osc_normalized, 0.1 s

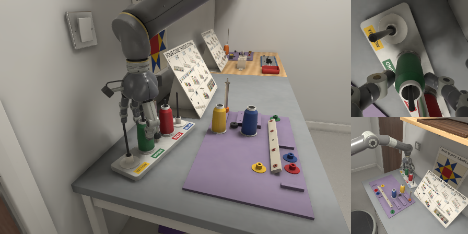R 808 14 97, 3 -2 -100, 80 -61 4, 44, tips 0 -34 176, 30 94 176, 0 33 178, -30 95 176. Base. Camera 511 503 404, 33 -83 -44, -94 -35 -4

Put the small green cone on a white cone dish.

[-0.007, -0.018, 0.140, 0.000, 0.000, 0.000, 0.20, 0.000, -0.060, 0.000, 0.000, 0.090, -0.045, 0.000, 0.053, 0.000, 0.000, 0.083, -0.047, 0.000, 0.000, 0.000]
